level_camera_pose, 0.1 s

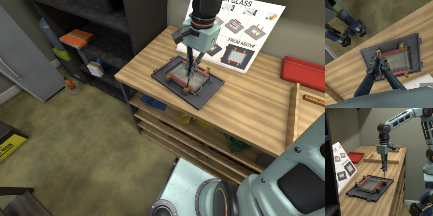R 111 371 397, 0 100 -1, -71 1 71, 4. Base. Head 30 58. Camera 1393, 0 85 53, 100 0 0
R528593349500600499429501571004 B500500500 E500500

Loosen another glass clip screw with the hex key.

R528593349500600499405501532000
